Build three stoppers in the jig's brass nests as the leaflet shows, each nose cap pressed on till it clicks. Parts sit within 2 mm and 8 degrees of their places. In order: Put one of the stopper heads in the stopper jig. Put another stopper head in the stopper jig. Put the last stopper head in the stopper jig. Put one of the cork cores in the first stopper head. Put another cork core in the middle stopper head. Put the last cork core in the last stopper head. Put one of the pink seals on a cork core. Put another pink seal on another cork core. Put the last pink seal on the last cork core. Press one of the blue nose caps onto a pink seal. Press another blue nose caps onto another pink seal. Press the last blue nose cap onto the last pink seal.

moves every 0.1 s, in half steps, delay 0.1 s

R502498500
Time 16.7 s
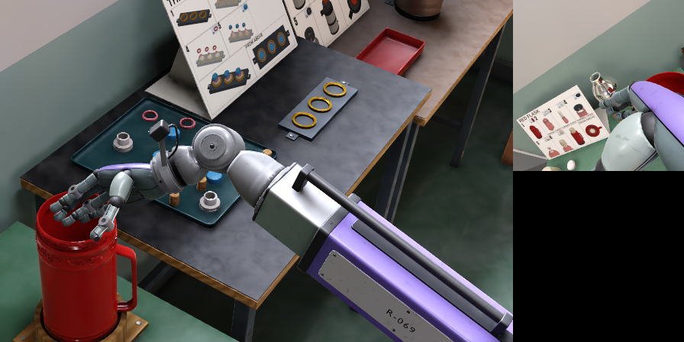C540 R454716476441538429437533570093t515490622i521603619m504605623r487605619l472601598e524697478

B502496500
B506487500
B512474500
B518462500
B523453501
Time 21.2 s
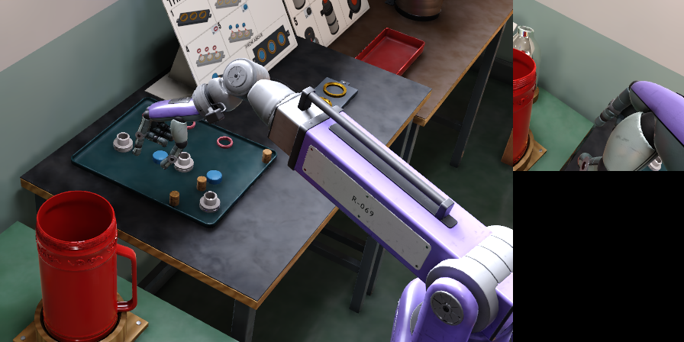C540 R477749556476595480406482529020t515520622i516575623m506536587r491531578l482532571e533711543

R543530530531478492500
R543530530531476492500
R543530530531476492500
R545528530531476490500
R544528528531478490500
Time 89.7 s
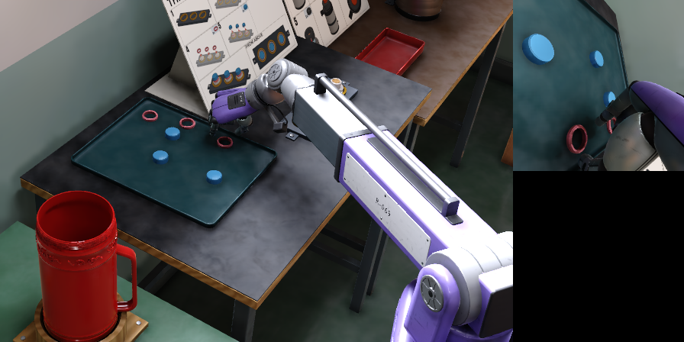C540 R510789628497591541401503488022t515519622i515576623m507536587r491531578l482532570e548739592

R500518500
R500510498
hold
hold
hold
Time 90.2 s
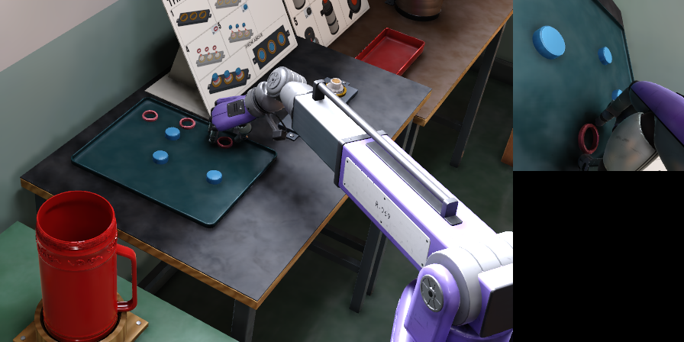C540 R510793628497591541401503488022t515519622i515576623m507536587r491531578l482532570e548742592

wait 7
Rt500502501i500492500
R500500500t500504501
Rt500504500
Rt500505500
Rt500505500
Rt500503499i500495499m500500499r500499499l501500500
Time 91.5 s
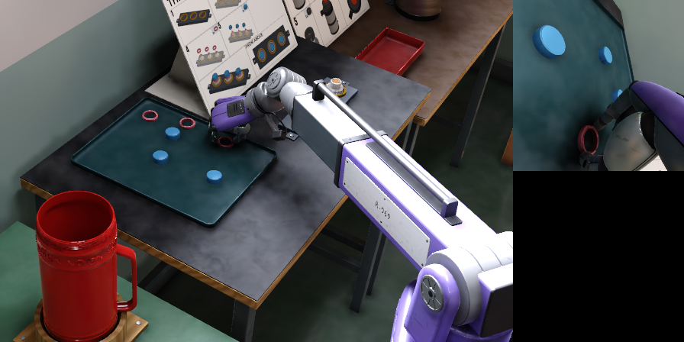C540 R509793628497591541401503488014t515523622i515569623m507536586r491531578l482532570e548742592

Rm500499497r500499497l501500498
Rt501502499i501493499m500499496r500499496l501500497
R502490500i501496500
R502478500t500503500m500499498r500499497
R509460506500502500500i500498500
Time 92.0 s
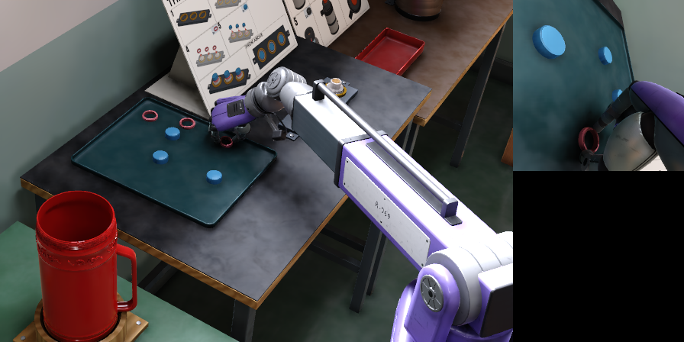C540 R510792628497591542401503488010t515524622i516564623m507535583r492530575l482532567e549740592

R521446516500506500500m500499499r500500498l501499499
R544442536500510500500i500497500
R564450555500512500500i500498500r500500499l501500501
R576464567500510500500m500500501
R579478570500510498500i500499500m500501502r500500501
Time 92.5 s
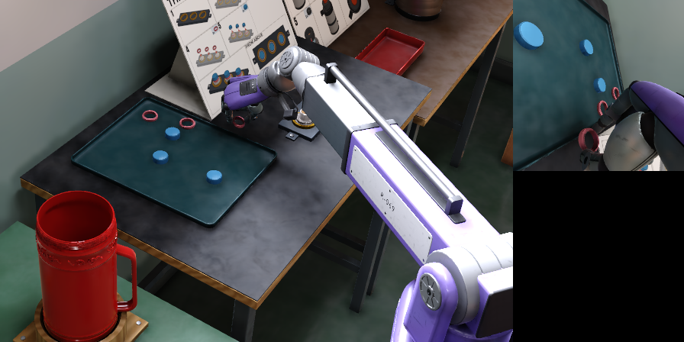C540 R521780639500591541400503495009t515525622i516563622m507534582r492530574l483531566e557731599

R581488572500512498500l500501502
R583494573502512500500t500501500m500501502r500500501
R581498572502512500500l500500502
R581500572502512500500r500500501
R581500572500512500500
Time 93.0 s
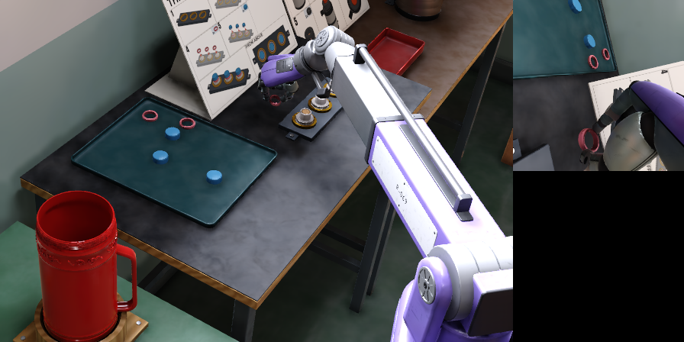C540 R540779655504591541400503504010t515525622i516564622m507535584r492530576l482532568e573730614

R583498572500512500500m500500501
R583498572500512498500
R583498572502512498500l500501501
R581498572502512500500
R581498570502512500500
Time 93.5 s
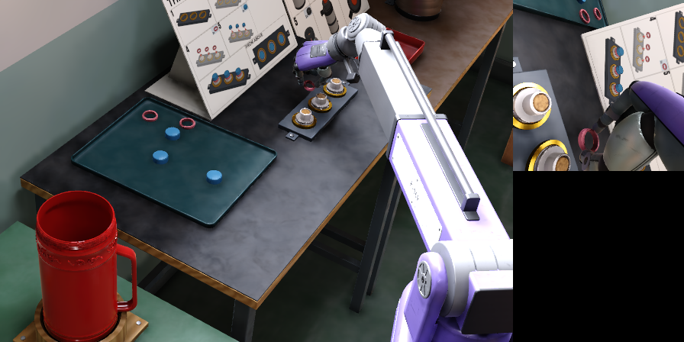C540 R561779674508591540401503514010t515524622i516564622m507535585r492531577l482532569e589730630

R571504562502510500500
R559512550502508500500
R537516532500506500500
R517516515500504498500
R507510503
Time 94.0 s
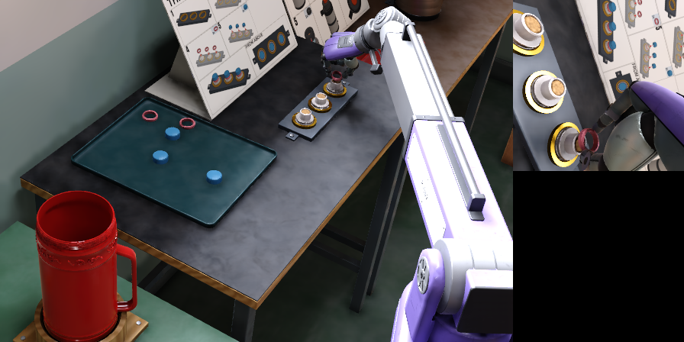C540 R575782687511591539402503521010t515524622i516564622m507535585r492531577l482532569e599732640

hold
R500498498
hold
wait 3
R497496496
hold
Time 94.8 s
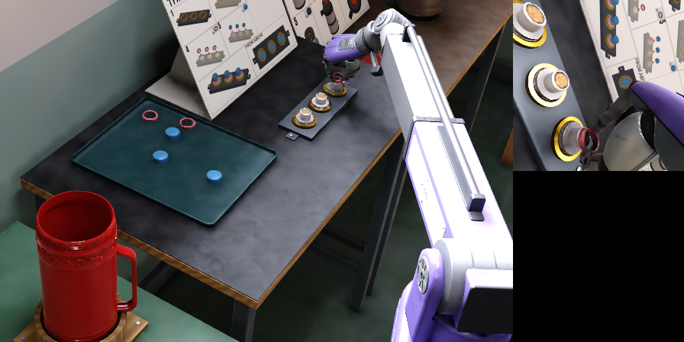C540 R576783687512591539402504521010t515524622i516564622m507535585r492531577l482532569e598733640

hold
hold
R498498498498500502500
R496500499
R498500500498500502500
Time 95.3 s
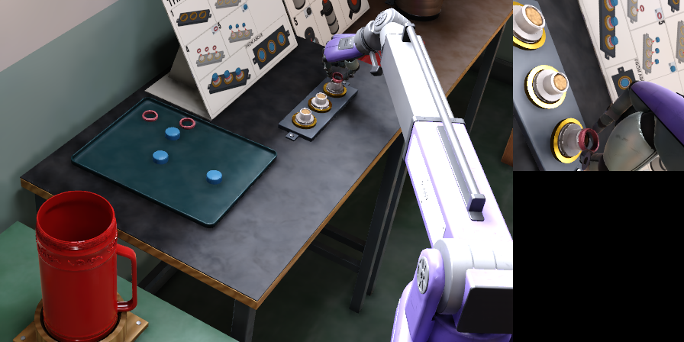C540 R575783687511591539402503521010t515524622i516564622m507535585r492531577l482532569e598733640

R498500498
R500500498
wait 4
R500496498
R499496496
hold
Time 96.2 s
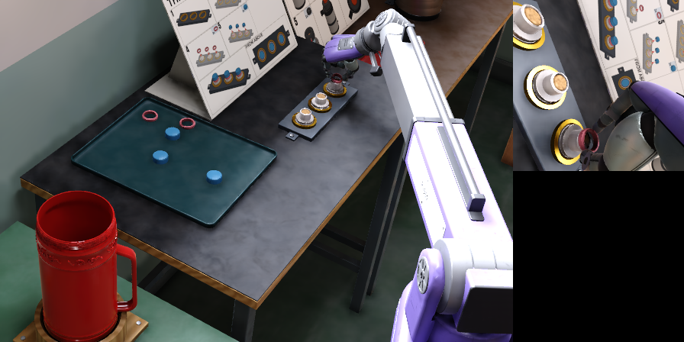C540 R575783687510592538402502521010t515524622i516564622m507535585r492531577l482532569e599733640

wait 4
Rt500501500i500499500
Rt500501500i500499500
Rt500499500i500501500
Rt500499500
Rt500498500i500502500
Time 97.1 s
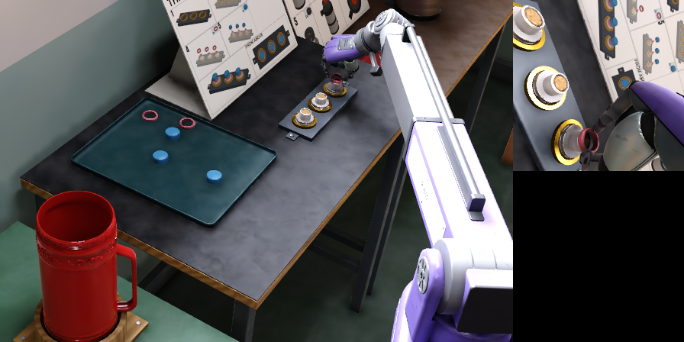C540 R575783687510592538402502521012t515523622i515565623m507535585r492531577l482532569e598733640

Ri500502500
Rt500495500i499505501
Rt500493500i499510501m500501501r500500501l500500501
Rt500495499
Rt500498500i500506500r500501501
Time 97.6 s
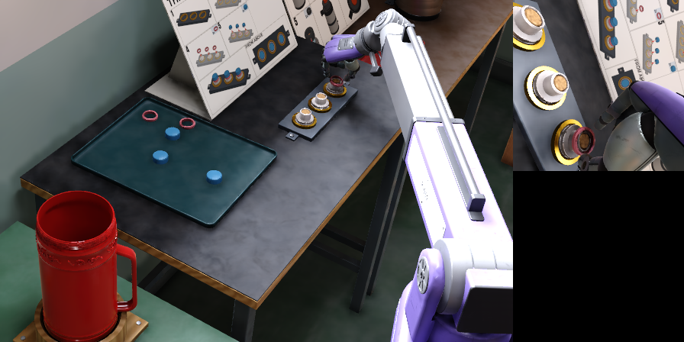C540 R575783687510592538402502521022t515517622i515573623m507536586r492531577l481532570e598733640

Rt500501500m500500501l501500501
Rt500502500
hold
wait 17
R495486497
R486476492
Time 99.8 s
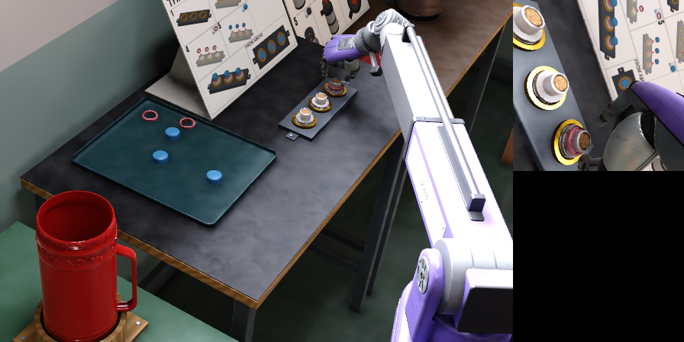C540 R575783687510592538402502521022t515519622i515575623m507536587r492532578l482532570e598733640

R463476479500496500500
R440484463502492500500
R420490446502490500500
R412496434502488500500
R408498426502488500500
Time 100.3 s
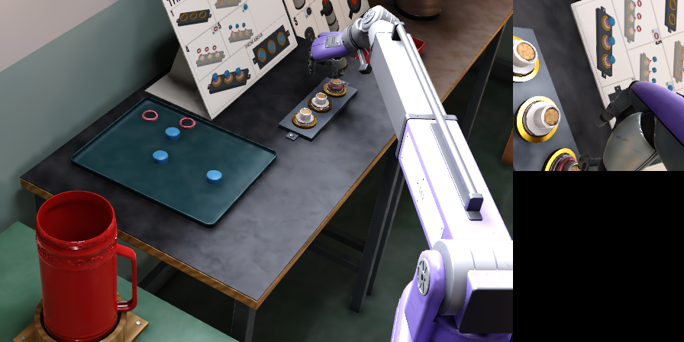C540 R562779679509591540401502516022t515519622i515575623m507536587r492532578l482532570e586730631

R410500424502488500500
R410498422500488500500
R410498424500486502500
R408498426500486502500
R407498428502488500500
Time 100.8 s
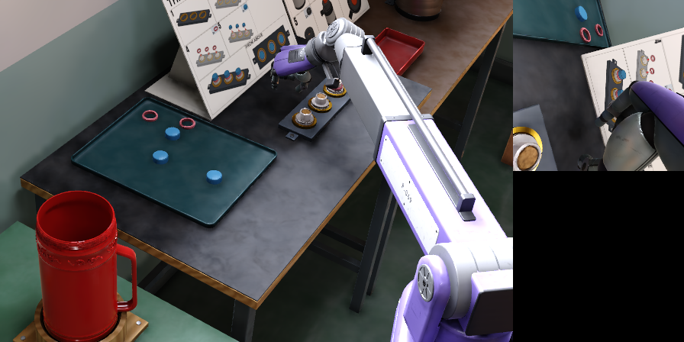C540 R539779660504591542400502505022t515519622i515575623m507536587r492532578l482532570e569730615

R401498432502488500500
R398498436502486500500
R396498447500486502500
R394498455500488502500
R390498468500488502500
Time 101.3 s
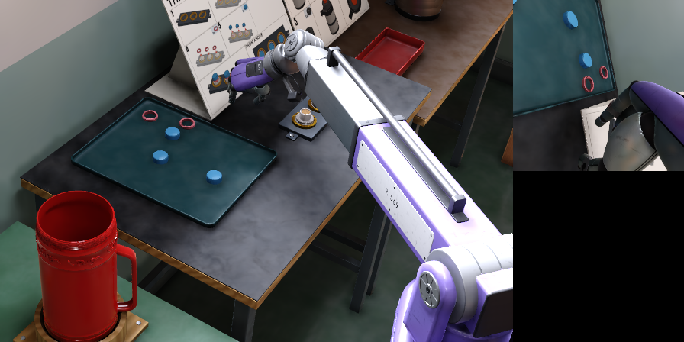C540 R514779645500590544400503494022t515519622i515575623m507536587r492532578l482532570e548730604

R388500477502488500500
R384500490502486500500
R384500500502486502500
R385504514502488502500
R390512523502488502500
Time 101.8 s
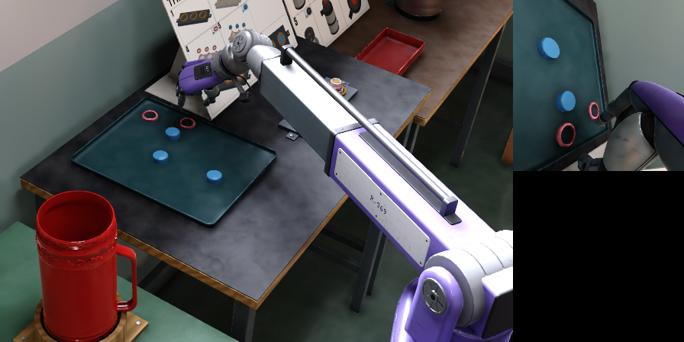C540 R485779642496589544401503484022t515519622i515575623m507536587r492532578l482532570e524731606

R407524526502488502500
R431532523502490502500
R460532514
R483528507500496502500
hold
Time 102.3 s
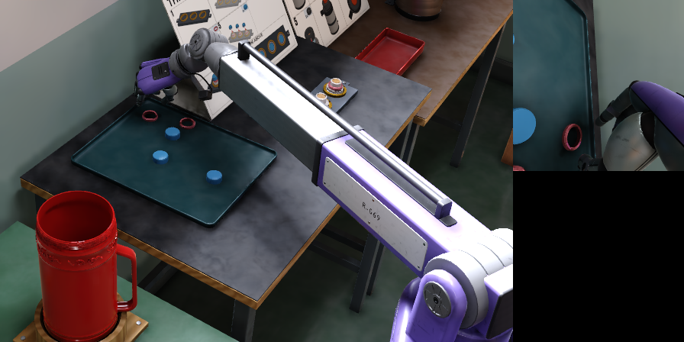C540 R466786647492589545403503476022t515519622i515575623m507536587r492532578l482532570e510738614

R502504500
hold
hold
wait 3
R504496499
hold
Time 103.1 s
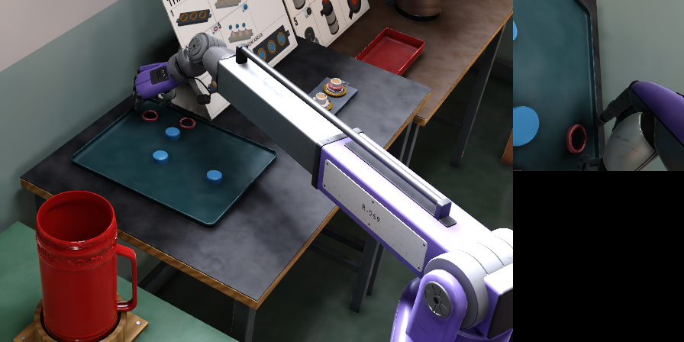C540 R466788647491589545403503475022t515519622i515575623m507536587r492532578l482532570e510739614

hold
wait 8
R500510500
R500522500
R500526500
R502520498
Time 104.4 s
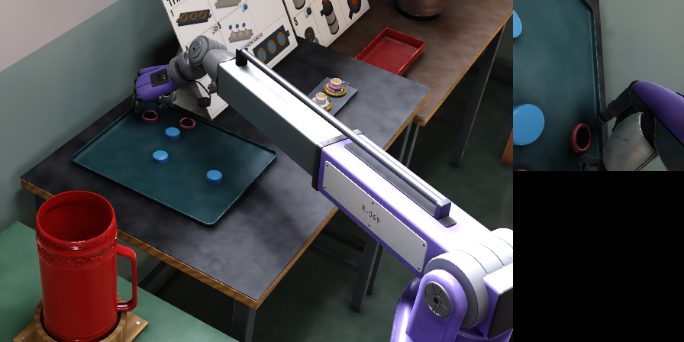C540 R466791648491589545403503475022t515519622i515575623m507536587r492532578l482532570e510742614

R502510498
hold
R502498500
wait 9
Ri500498500
R502498498t500504500i500493500
R502500498t500505500
hold
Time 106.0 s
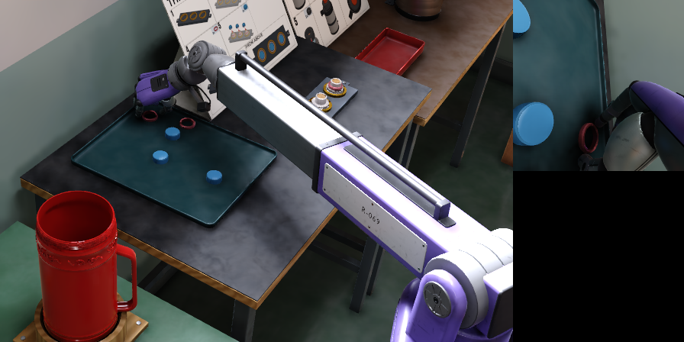C540 R466793648491589545403503475018t515520622i515572623m507536587r492532578l482532570e510743614

Rt500504500
Rt500501500i500496500
Rt501502499i501495499m500499498r500499498l500500499
Rt501502499i501494499m500499497r500499496l501500497
Rt501504499m500499496
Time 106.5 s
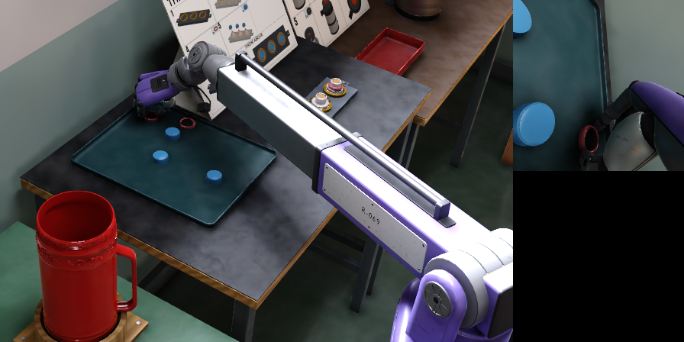C540 R466793648491589545403503475012t515523622i515566622m507535585r492531577l482532569e510743614

R502488498r500499496
R504476497t500503500i500498500m500499497l501500499
R515458491500504500500
R531446484500506500500
R562444472500508500500
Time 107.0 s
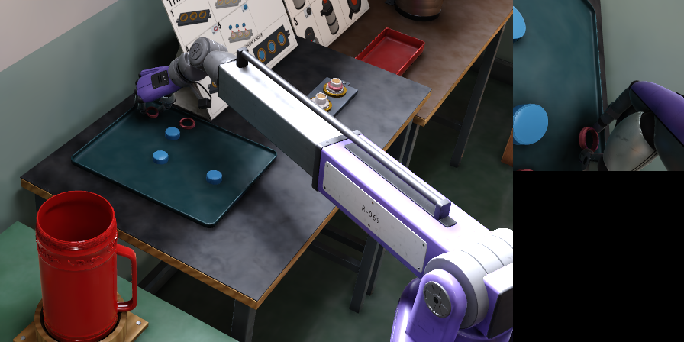C540 R468788647492589545403503477009t515525622i515565623m507534582r492530574l483532566e513737612

R589450466500510500500i500498500
R606466467500510498500
R612478476500510498500m500501501r499500500l500500501
R616488490500510500500m500501502
R618494502500512500500t499501500r499500501l500500502
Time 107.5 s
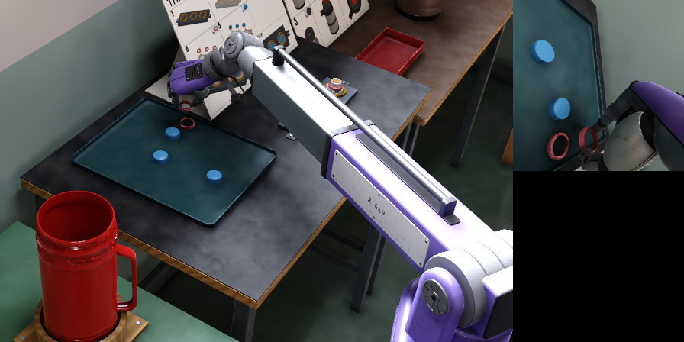C540 R494779640496589546401503486009t515525622i515564622m507535582r492530574l482531567e535731602

R619498514500512500500i500499500m500500502
R615498525500510498500
R611498536500510498500t500501500m500500501r500501501
R608498544500510498500m500501501l501501501
R606498551500512498500
